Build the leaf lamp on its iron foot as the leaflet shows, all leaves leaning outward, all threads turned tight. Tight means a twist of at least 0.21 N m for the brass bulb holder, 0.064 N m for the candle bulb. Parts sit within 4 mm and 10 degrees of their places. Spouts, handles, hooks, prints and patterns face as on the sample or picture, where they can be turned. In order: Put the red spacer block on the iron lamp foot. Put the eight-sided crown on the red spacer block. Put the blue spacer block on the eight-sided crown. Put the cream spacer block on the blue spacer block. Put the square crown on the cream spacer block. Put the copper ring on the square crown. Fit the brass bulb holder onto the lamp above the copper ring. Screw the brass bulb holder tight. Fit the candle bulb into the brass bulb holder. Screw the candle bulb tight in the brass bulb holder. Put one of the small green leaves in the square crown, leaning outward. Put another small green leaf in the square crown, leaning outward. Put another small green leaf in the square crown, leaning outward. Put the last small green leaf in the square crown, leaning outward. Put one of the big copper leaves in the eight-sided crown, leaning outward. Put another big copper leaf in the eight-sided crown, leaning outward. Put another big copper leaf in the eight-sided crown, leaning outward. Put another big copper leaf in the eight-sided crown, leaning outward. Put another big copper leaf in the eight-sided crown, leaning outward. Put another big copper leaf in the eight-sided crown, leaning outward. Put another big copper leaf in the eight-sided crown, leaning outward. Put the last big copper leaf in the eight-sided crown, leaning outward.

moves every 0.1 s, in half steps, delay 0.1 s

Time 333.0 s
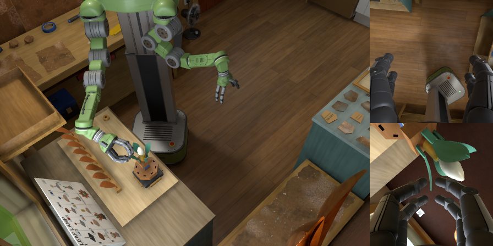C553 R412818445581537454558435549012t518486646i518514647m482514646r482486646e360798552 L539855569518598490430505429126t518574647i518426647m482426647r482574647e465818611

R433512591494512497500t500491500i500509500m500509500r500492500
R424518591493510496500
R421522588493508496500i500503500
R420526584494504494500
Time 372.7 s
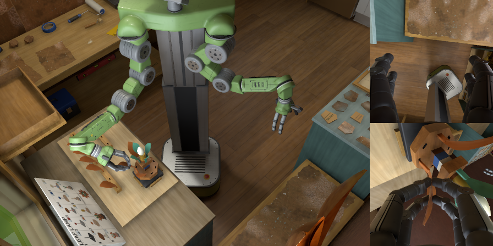C553 R408837443579560486553445565000t519495645i518507646m482507646r482495646e403801515 L606832497518598490432505427126t518574647i518426647m482426647r482574647e530795537

R499500504504500504500
R503498500509500508500
R511496491516500515500
R518498482521500521500e510472473 Le500502500
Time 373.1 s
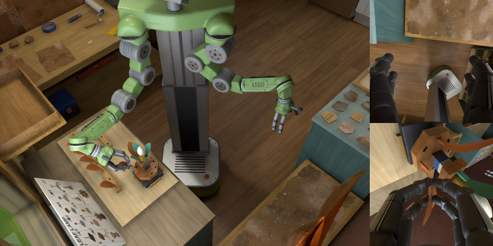C553 R407838443577563489555445563000t519495645i518507646m482507646r482495646e403800514 L606832497518598490432505427126t518574647i518426647m482426647r482574647e530795537

R521500479524500524500
R520502480523500520500
R513502490513500513500
hold
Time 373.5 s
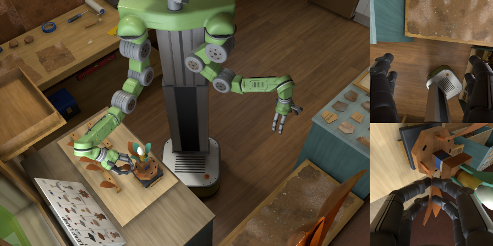C553 R411839439567574500563444554000t519495645i518507646m482507646r482495646e405795508 L606832497518598490432505427126t518574647i518426647m482426647r482574647e530795537

hold
hold
R500512503
R500522503t499514492i500478487m500477488r500524486
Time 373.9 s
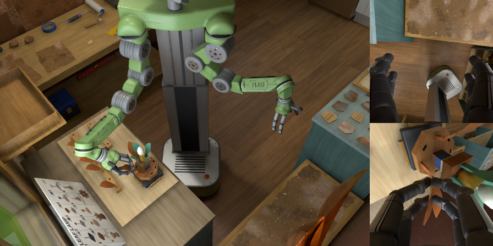C553 R411839439566575500563445554000t519495645i518507646m482507646r482495646e405795508 L606832497518598490432505427126t518574647i518426647m482426647r482574647e530795537

R501518501t500505498i500492497m500492497r500509497
R500506500t500499500i500501500m500501500r500499500
Rt500499500i500501500r500499500
Rt500498500i500501500m500501500r500498500
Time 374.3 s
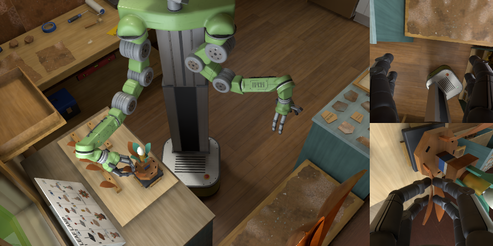C553 R411842439566575500563445554000t519493646i518509646m482509646r482493647e405797508 L606832497518598490432505427126t518574647i518426647m482426647r482574647e530795537

Rt500498500i500501500m500501500
Rt500494500i500505500m500505500r500493499
Rt500493500i500507500m500507500r500491499
Rt500494501i500505500m500505500r500493500
